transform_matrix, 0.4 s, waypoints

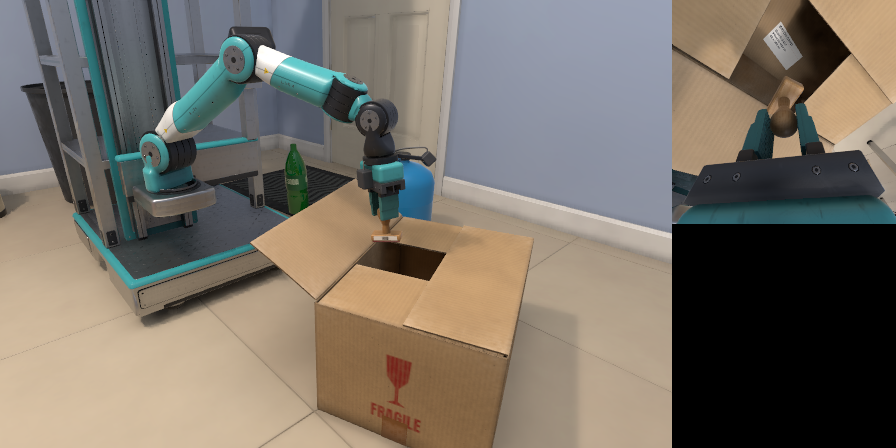R 777 132 360, 12 5 -99, 94 -33 10, 30. Camera 1333 -479 674, -70 60 -39, 65 76 0
matrix: 0.327 0.938 0.119 0.777 0.941 -0.334 0.049 0.132 0.086 0.095 -0.992 0.360; gripper: 0.030

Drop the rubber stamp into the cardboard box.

matrix: 0.326 0.936 0.131 0.804 0.941 -0.334 0.050 0.143 0.091 0.107 -0.990 0.204; gripper: 0.000
